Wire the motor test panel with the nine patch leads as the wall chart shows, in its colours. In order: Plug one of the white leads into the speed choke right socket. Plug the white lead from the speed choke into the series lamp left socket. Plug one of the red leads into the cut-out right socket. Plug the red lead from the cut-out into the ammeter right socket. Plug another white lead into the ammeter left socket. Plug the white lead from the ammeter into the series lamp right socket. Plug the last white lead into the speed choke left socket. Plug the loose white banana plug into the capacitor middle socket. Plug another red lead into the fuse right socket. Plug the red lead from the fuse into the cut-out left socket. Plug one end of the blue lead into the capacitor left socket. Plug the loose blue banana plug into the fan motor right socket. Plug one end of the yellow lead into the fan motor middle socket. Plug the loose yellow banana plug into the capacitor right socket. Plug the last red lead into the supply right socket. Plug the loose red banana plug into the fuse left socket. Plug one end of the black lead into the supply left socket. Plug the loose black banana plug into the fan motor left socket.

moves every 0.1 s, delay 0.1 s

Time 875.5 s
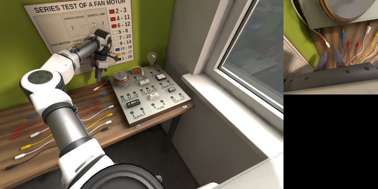C548 R438624390468593482547499412024e434564312

R480530499494522516500
R486529499496519514500
R493525499497513510500
R497522500498506507500
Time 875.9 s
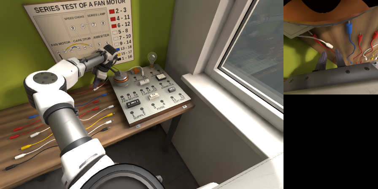C548 R431636390446583488521500402027e434566313

R500520500499502505500
R501513500500500503500
hold
hold
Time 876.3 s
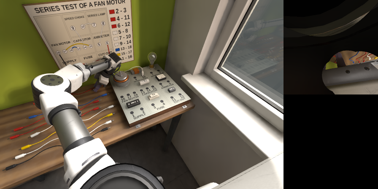C548 R430641390439579489518500402027e435569314

hold
R500505500499500499473
hold
hold
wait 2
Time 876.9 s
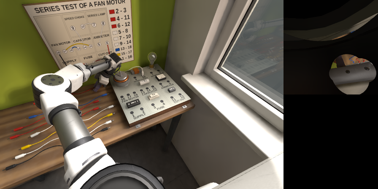C548 R430641390439579490518501402018e435569314

hold
hold
hold
hold
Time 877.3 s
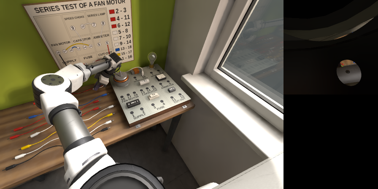C548 R430641390439579490518501402011e436569314

hold
R505495495
R511484493499498497500
R516468494502491491500e498483496
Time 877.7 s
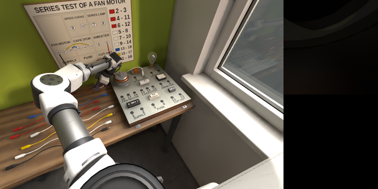C548 R432640389440579489518500402011e435569314

R520456495504483485500e498482495
R525448498507478482500e499481495
R531447502509475480500e500483495
R538449508511474479500e502487498
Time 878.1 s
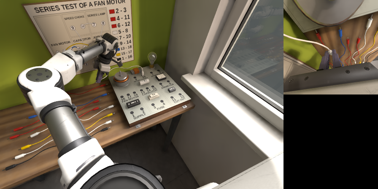C548 R441621388462591483543501409011e434561312

R545456514513474480500e504491501
R551468521515474482500e505495503
R555479527517474484500e504500503
R557490530519474486500e501506502
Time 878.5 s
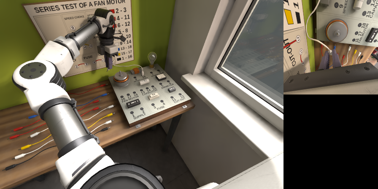C548 R461603394495600494574500433011e436557312

R558497530521474487500e499507502
R559501529522474489500e500505502
R560503528523473491500e503502503
R561505526524474494500e510499508
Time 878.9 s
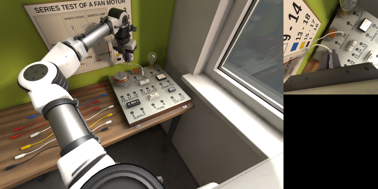C548 R486602407509596525594500467011e437559313

R560509524524474496500e518497513
R556519522524475498500
R549529519523476501500
R534536513520480502500
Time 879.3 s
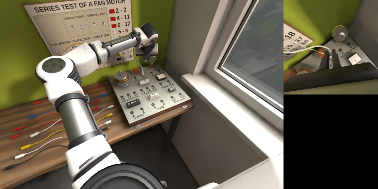C548 R511607416498582558600499505011e444558319

R519538507516484503500e524516517
R507533502509491502500e514513510
R502524500504497501500
R500513500
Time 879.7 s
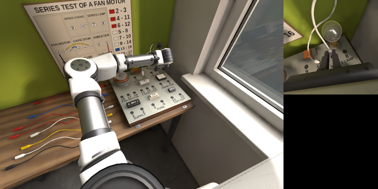C548 R518622419483570570597499524011e455564326

hold
hold
R499500500
hold
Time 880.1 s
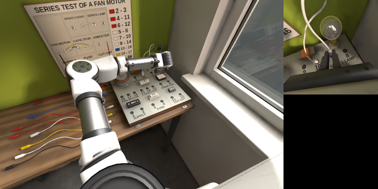C548 R519624419483569570597499524011e455566326

R500502500499499500500
R500505499
R500507499
R500506500
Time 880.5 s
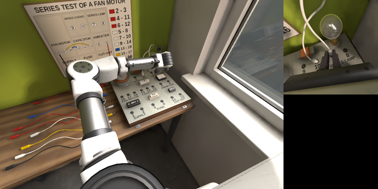C548 R518625419482570570597499525011e455566327

R500506500
R500507500
R500506500
hold
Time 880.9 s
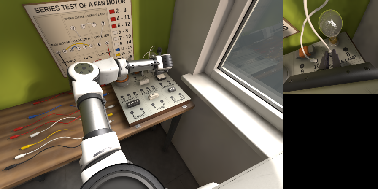C548 R519627419482569570597499525011e455568327

hold
hold
R499507502
R499512502
R499515502
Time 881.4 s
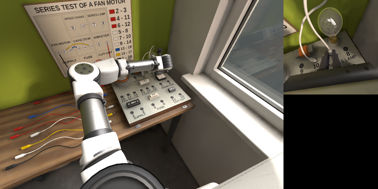C548 R519628419482570570597500525011e455569327

R500516501e501505501
hold
hold
R500505501
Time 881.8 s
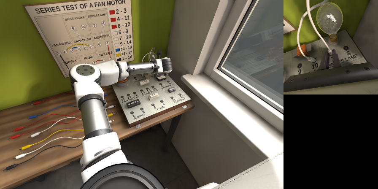C548 R519631419482568571597499525011e456570328

R500500501
R500499501
hold
hold
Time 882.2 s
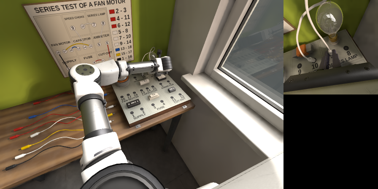C548 R519630418482570569597500525011e456570327

R500502501
R500505501
R500509501
R500514501
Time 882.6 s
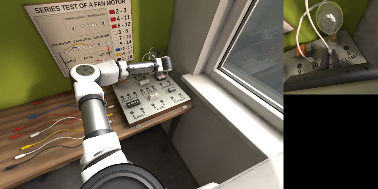C548 R519631419482570570597499525011e456570328

hold
hold
R500509501
R500504501e501496500
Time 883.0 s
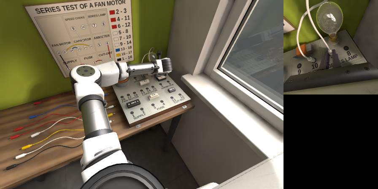C548 R519631419482568571597499526011e456571328

R500502501
hold
hold
R500504501
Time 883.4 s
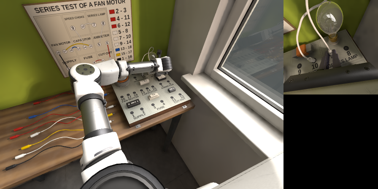C548 R518630419482569570597499525011e456569327

R500506501
R500509501
R500512501499501500500
R500512501495501499500
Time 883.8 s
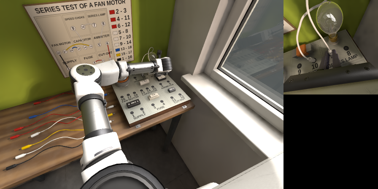C548 R519631419482569570597499525011e456570328

R499513502492500498500
hold
R500513502497500499500
R500513501503500501500
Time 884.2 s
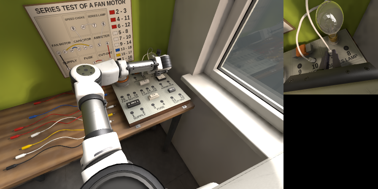C548 R518631419483572567597499525011e456570328

R500512500509500502500
R500512500507501502500e499505500
R500512499500501500500e500501500
R500512500494500499500
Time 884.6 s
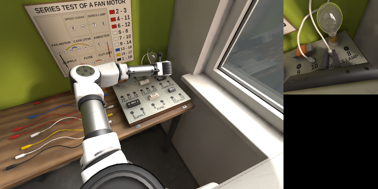C548 R519630419481564575597499525011e455571328

R500512500492500498500
R500512500493500498500
hold
hold
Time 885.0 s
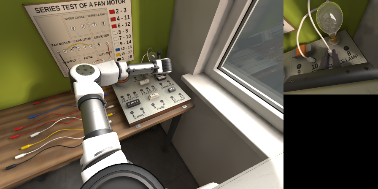C548 R518630419482567572597499525011e456570328

R500511500
R500509500
R500507500
R500511500
R500515500
R500516500
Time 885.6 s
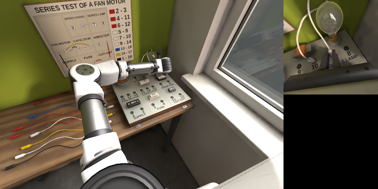C548 R518630419482568571597499525011e456570328

hold
R500514500
R500512500
hold
R500511500
hold
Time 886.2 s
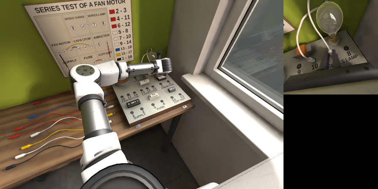C548 R518630419482567572597499525011e455570328

hold
R500502500e501495500
R500494500
R500488500
R500484500
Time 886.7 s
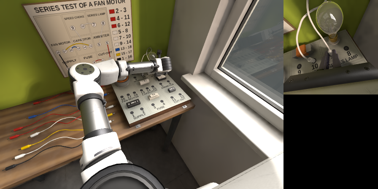C548 R518630418483570570597499525011e456569327

R500483500
hold
R501493500
R501506499
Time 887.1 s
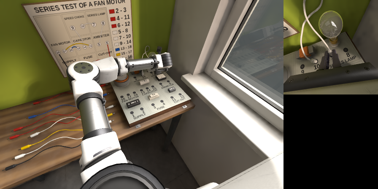C548 R518626419483570570597499525011e455567327

R502506493
R504501487
R507501492
R508501503e509498504
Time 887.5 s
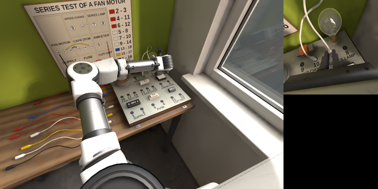C548 R519627416483569570597499525011e455568327

R507501510
R503501513
R498501512
R493501510
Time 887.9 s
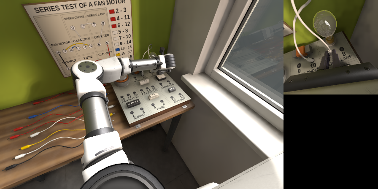C548 R522627419482570570597499525011e458568328

R490501506
R488501501
R487501497
R488501495
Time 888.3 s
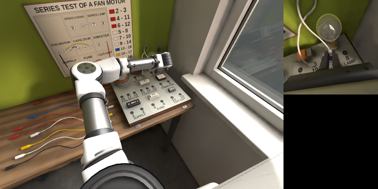C548 R518627421483570570597499525011e455568327

R492501492e491496495
R497501489e494494496
R503501488
R507501489
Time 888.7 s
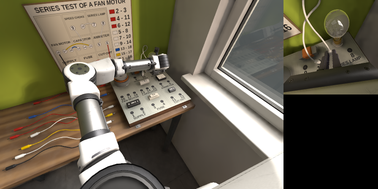C548 R515627418483569570597499525011e453567325

R510501493
R512501497
R507500506
R501499512
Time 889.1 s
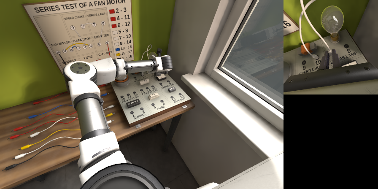C548 R518627415482569570597500525011e454567326

R498498510
hold
hold
hold
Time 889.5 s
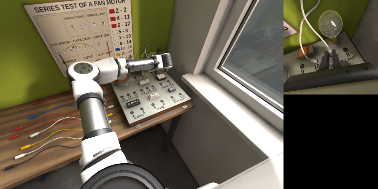C548 R519626419483570570597499525011e455568327

hold
hold
hold
R500502501
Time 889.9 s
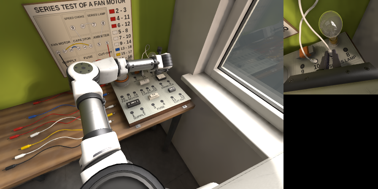C548 R519626419483570570597499525011e455568327

R500504501
R500506500e500500500
R500507499e500500500
R501506499
